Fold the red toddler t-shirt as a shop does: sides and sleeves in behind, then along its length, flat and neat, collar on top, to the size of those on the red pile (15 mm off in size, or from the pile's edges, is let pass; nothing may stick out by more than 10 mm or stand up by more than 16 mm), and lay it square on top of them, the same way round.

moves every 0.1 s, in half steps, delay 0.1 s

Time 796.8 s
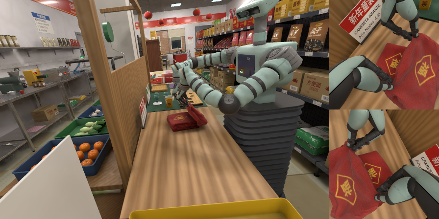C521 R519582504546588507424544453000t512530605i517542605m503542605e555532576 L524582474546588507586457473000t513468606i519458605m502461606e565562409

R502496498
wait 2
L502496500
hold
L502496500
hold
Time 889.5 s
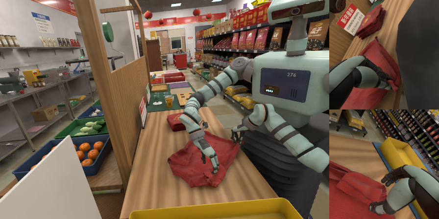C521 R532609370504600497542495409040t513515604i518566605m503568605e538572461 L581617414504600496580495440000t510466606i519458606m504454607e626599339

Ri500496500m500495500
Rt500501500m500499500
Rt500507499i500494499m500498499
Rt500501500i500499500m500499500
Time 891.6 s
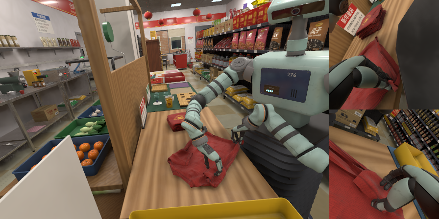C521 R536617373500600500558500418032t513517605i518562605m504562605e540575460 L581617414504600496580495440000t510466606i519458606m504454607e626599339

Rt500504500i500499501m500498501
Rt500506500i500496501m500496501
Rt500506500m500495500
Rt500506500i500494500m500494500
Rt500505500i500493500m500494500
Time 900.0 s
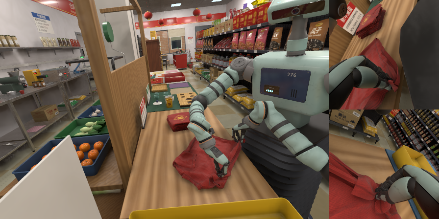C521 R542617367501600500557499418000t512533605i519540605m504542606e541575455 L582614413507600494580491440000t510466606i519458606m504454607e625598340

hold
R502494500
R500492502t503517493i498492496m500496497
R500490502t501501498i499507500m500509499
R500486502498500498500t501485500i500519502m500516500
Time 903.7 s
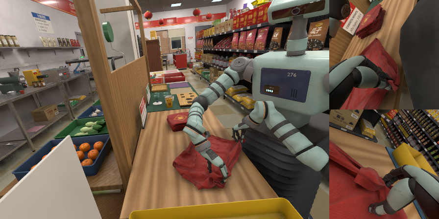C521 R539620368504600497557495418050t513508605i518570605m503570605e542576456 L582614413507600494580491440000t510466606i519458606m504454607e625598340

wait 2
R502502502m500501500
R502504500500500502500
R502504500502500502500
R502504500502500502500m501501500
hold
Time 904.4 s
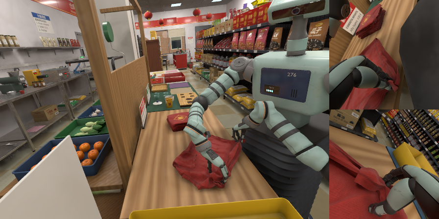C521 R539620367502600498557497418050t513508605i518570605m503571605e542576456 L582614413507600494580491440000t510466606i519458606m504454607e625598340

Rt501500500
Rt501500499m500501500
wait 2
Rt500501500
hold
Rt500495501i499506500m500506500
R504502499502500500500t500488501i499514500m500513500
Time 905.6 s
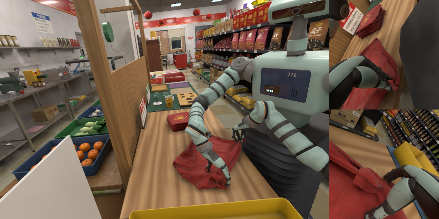C521 R539621367502600499557498418081t513488602i518588604m504594604e542576454 L582614413507600495580491440000t510466606i519458606m504454607e625598340

R507500495m500494501
R508500494t500501500
R508500494502500502500t500507504m500495501
R507502495t500508504m500496501
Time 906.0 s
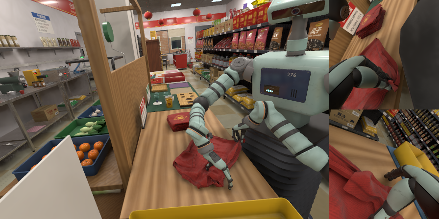C521 R540621365502600499557498418081t513482599i518589604m504592604e543576453 L582614413507600494580491440000t510466606i519458606m504454607e625598340

R505504495m500497502
R505506497t500505502
R505506497
Rt499505502
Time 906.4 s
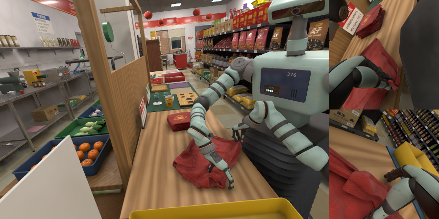C521 R541621364501600498557498418081t513487602i518589604m503588605e543576452 L582614413507600494580491440000t510466606i519458606m504454607e625598340

hold
R502506500m500502501
Rt500505501
Rm500503500
Rt500504501
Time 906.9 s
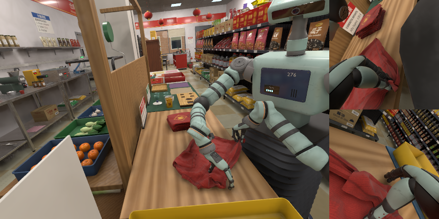C521 R541621364501600498557498418081t513489603i518589604m504588606e543576452 L582614413507600494580491440000t510466606i519458606m504454607e625598340

Rt500504501
Rm499503500
Rm499504500
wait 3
R504500499t501504501m500503500
R502494498
R502484500502500498500t501504501
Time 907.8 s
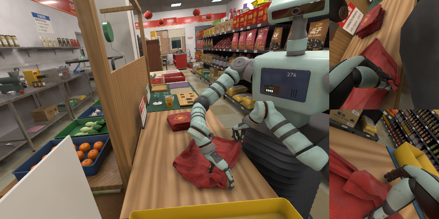C521 R541621364501600499557499418081t513491603i518589604m503592606e543576452 L582614413507600494580491440000t510466606i519458606m504454607e625598340

R502472502500500498500m500499500
R502466502498500498500t500499500m500498500
R503464505497500495500t500496500m500498500
R502468509495498495500
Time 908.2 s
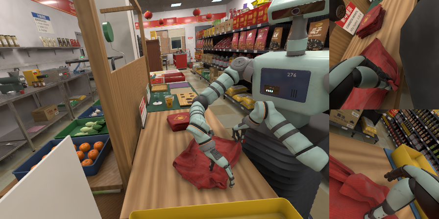C521 R541616364503600499557498418081t513493604i518589604m503591605e541573453 L582614413507600495580491440000t510466606i519458606m504454607e625598340

R500472510495498495500m500499500 L502498500
R500478510495500495500t500499500
R500484508495500495500
R503490505
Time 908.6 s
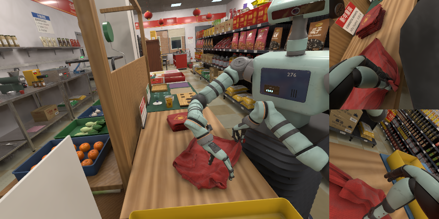C521 R541610366506600495557492419081t513489603i518589604m503590605e540573456 L582614413507600495580491440000t510466606i519458606m504454607e625598340

hold
hold
hold
R501498504497500497500t500507501i500495501m500494500
R502496511495500497500t500513501i500489501m500489500
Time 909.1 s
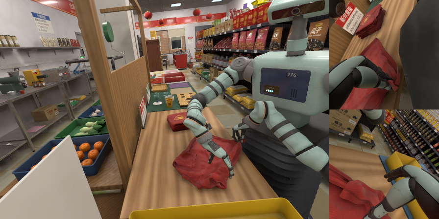C521 R541610366508600494558491419081t513489603i518589604m503590605e540573457 L582614413507600495580491440000t510466606i519458606m504454607e625598340

R503496515493498494500t500513501i500488501m500488500
R502496519490496491500i500488500m500488500
R503498521488494489500t500506499i500489500m500488500
R505498524488494489500t500503498i500489500m500488500
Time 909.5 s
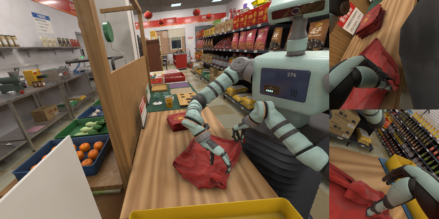C521 R541609370513598488559482421058t513504606i517574606m503575605e541576462 L582614413507600495580491440000t510466606i519458606m504454607e625598340

R505496524486494489500t500508499i500489500m500488500
R503496523486494489500t500511500i500493500m500492500
R503498521488496489500t500512500i500494500m500494500
R504498519490496491500t500501500m500499500
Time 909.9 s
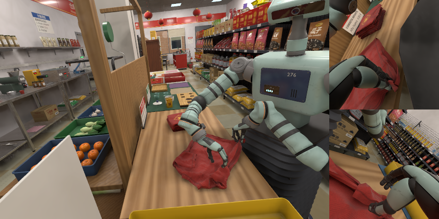C521 R542609374522595479560470426037t513513605i517562606m503562605e543580467 L582614413507600495580491440000t510466606i519458606m504454607e625598340

R503498515494496492500t500506499i500492499m500496499
R502496511495496495500t500503500i500499500m500498500
Rt500504500
R503498503t500505499i500498499m500498499
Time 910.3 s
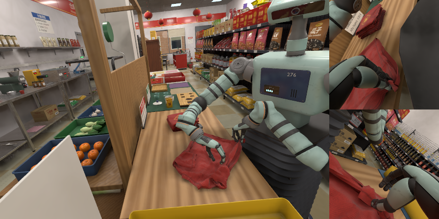C521 R542609377527593474560463429027t513518604i517557605m503559605e544581469 L582614413507600494580491440000t510466606i519458606m504454607e625598340

Rt499501500i500501500m500501500
Rm500501500
hold
hold
R502494509502502502500t500504500i500496500m500495500
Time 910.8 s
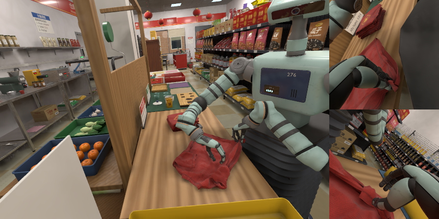C521 R543609377527593475560463429027t512520604i517559605m503559605e544581469 L582614413507600494580491440000t510466606i519458606m504454607e625598340

R503490521505502503500t501505499i500497499m500499499
R506488534507502506500t500501500i500498500m500499500
R507486543508504508500t500501500i500498500m500499500
R507486551510504509500t501508499i500494499m500497500
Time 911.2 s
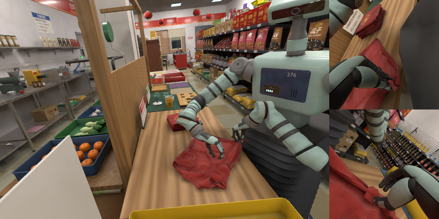C521 R543607384523595478560469426021t513523604i517556605m503557605e543580476 L582614413507600495580491440000t510466606i519458606m504454607e625598340

R508486555512504511500t500500501i501500500m500499500
R507488557512504511500t500506499i500496499m500498500
R507490557510504509500t499498501i500502501m500499501
R507492559509504506500
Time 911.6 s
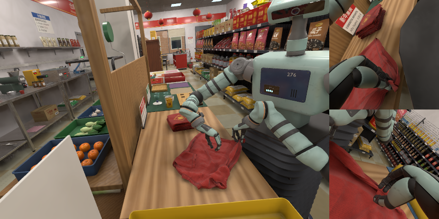C521 R544605397514598486559480422014t513527604i518552605m503554605e542576489 L582614413507600495580491440000t510466606i519458606m504454607e625598340

R507496559509504506500
R507498561509504506500
R508500563509504506500t500499500
R510502566509504506500
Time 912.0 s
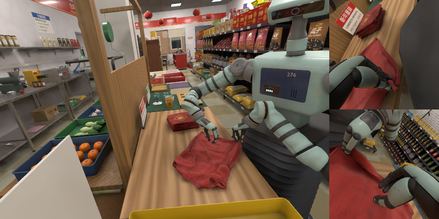C521 R545605411509599491557488419017t512525605i518554606m503554606e544572501 L582614413507600495580491440000t510466606i519458606m504454607e625598340

R510502566507502506500
R508502563507502506500
R508504563507504506500
R508506561507504506500e529482552
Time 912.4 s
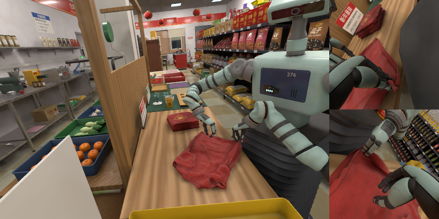C521 R546607426504600496555494417018t512524605i518554606m503554606e549567515 L582614413507600494580491440000t510466606i519458606m504454607e625598340

R507508559507504506500
R506510555505504503500
R505510548503504503500
R505514542502504502500
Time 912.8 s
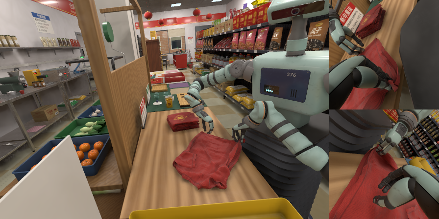C521 R547609438501600499553499415018t512524605i518554606m503554606e556562525 L582614413507600494580491440000t510466606i519458606m504454607e625598340

R502520535502506500500
R502530529502506500500
R501538523
R501534515500504500500
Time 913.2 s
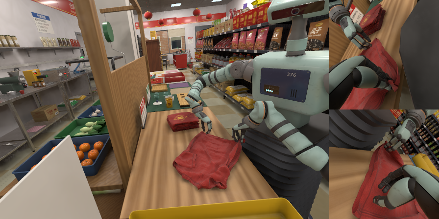C521 R547616445500600500550500413018t512524605i518554606m503554606e562563529 L582614413507600494580491440000t510466606i519458606m504454607e625598340

R502526509
R503512505
hold
hold
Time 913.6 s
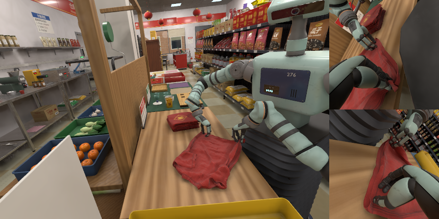C521 R547620446500600500548500412018t512524605i518554606m503554606e563564530 L582614413507600494580491440000t510466606i519458606m504454607e625598340

R502498498
hold
hold
R500498498
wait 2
R500498500
hold
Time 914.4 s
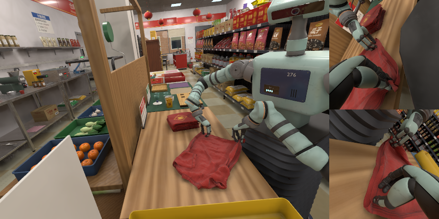C521 R546620446500600500548500412018t512524605i518554606m503554606e563564530 L582614413507600494580491440000t510466606i519458606m504454607e625598340

hold
Rm500501499
hold
R502500500
R500500502
R497498505
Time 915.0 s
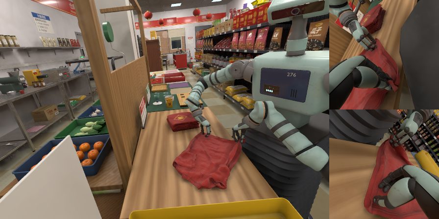C521 R546620446500600500548500412018t512524605i518554606m503555605e563564530 L582614413507600494580491440000t510466606i519458606m504454607e625598340

R494500509
R491500510
R489500512502500502500i500500499
R489500514
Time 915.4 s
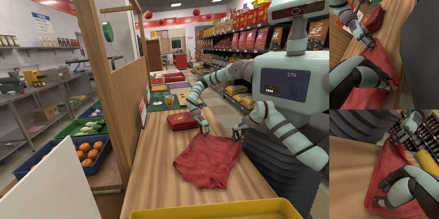C521 R544620448500600500548500412018t513525605i518555605m503555605e563563530 L582614413507600494580491440000t510466606i519458606m504454607e625598340

R489500514m500499501
R487500513
R487500513t500498500
R489500514i500499500
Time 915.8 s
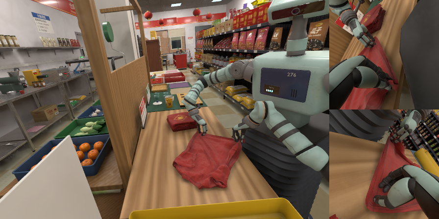C521 R541620451500600500548500412017t513525604i518555605m503555606e564562531 L582614413507600494580491440000t510466606i519458606m504454607e625598340

R491500514t500498500
R491500510t500498500
R494500509
Rm500498499
